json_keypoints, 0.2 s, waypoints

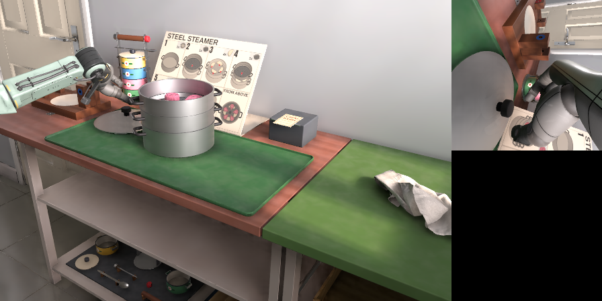R 632 -144 95, 67 -31 -67, 42 91 0, 33, tips 19 20 149, 20 92 150, 8 52 89, -14 49 80. Camera -498 -1016 558, 83 36 -43, 40 -92 1
{"arm": {"points": [551.5, -106.4, 175.5, 620.8, -167.9, 94.8, 643.1, -119.4, 94.6], "thumb": [19.4, 19.8, 148.7], "index": [19.7, 92.1, 150.0], "middle": [7.8, 52.5, 89.2], "ring": [-13.5, 48.6, 79.5]}}

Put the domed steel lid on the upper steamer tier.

{"arm": {"points": [551.4, -106.6, 174.3, 621.0, -167.9, 93.7, 643.1, -119.5, 93.5], "thumb": [19.5, 19.5, 148.7], "index": [19.8, 92.1, 149.9], "middle": [7.8, 52.2, 89.0], "ring": [-13.5, 48.6, 79.6]}}
